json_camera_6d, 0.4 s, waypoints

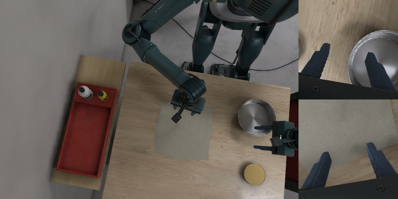R 138 39 872, 2 33 94, -93 -33 13, 60. L 406 142 825, -40 13 91, 13 -97 19, 60. Base. Camera 922, -1 -19 -98
{"right": {"position": [0.138, 0.039, 0.872], "rotation": [-0.357, 0.883, -0.303, -0.934, -0.331, 0.135], "gripper": 0.060}, "left": {"position": [0.406, 0.142, 0.825], "rotation": [-0.906, -0.196, -0.375, 0.130, -0.972, 0.194], "gripper": 0.060}, "base": [0.000, 0.000, 0.000]}

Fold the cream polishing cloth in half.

{"right": {"position": [0.101, 0.054, 0.862], "rotation": [-0.702, 0.707, -0.088, -0.702, -0.664, 0.258], "gripper": 0.060}, "left": {"position": [0.406, 0.142, 0.825], "rotation": [-0.906, -0.196, -0.375, 0.131, -0.972, 0.194], "gripper": 0.060}, "base": [0.000, 0.000, 0.000]}
